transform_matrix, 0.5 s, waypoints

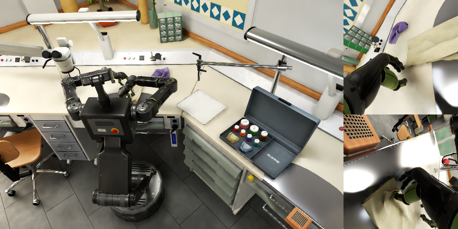R 402 25 28, 32 1 -95, -27 96 -9, 30, tips 18 24 125, 20 83 127, 5 56 120, -10 40 66, -21 39 60. L 600 78 28, 22 -3 -98, -53 83 -14, 27, tips 15 -26 124, 24 -68 125, 6 -68 126, -10 -40 66, -21 -40 59. Base. Camera -938 -536 1235, 69 10 -71, 8 -99 -6
right matrix: -0.907 -0.273 0.322 0.402 -0.286 0.958 0.005 0.025 -0.310 -0.087 -0.947 0.028; gripper: 0.030; thumb: 0.018 0.024 0.125; index: 0.020 0.083 0.127; middle: 0.005 0.056 0.120; ring: -0.010 0.040 0.066; little: -0.021 0.039 0.060
left matrix: -0.816 -0.535 0.220 0.600 -0.553 0.833 -0.026 0.078 -0.169 -0.143 -0.975 0.028; gripper: 0.027; thumb: 0.015 -0.026 0.124; index: 0.024 -0.068 0.125; middle: 0.006 -0.068 0.126; ring: -0.010 -0.040 0.066; little: -0.021 -0.040 0.059
base: 0.000 0.000 0.000

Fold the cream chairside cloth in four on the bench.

right matrix: -0.908 -0.273 0.318 0.397 -0.284 0.959 0.012 0.040 -0.309 -0.079 -0.948 0.062; gripper: 0.028; thumb: 0.015 0.026 0.124; index: 0.024 0.068 0.125; middle: 0.006 0.068 0.126; little: -0.021 0.039 0.059
left matrix: -0.816 -0.535 0.220 0.594 -0.553 0.833 -0.026 0.096 -0.169 -0.143 -0.975 0.064; thumb: 0.015 -0.027 0.124; index: 0.023 -0.068 0.126; ring: -0.010 -0.040 0.065; little: -0.021 -0.039 0.059
